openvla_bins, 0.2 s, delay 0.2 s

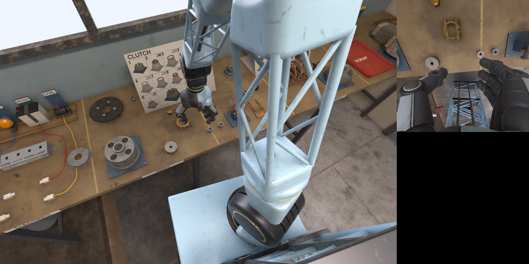R -9 -64 825, 0 52 86, 97 -22 14, 70, tips 0 -47 176, 30 45 178, 0 46 178, -30 46 178. Camera 835, 0 -53 -85

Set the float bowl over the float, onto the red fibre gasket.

98 149 128 128 128 128 117 128 128 128 128 128 128 128 128 128 128 128 128
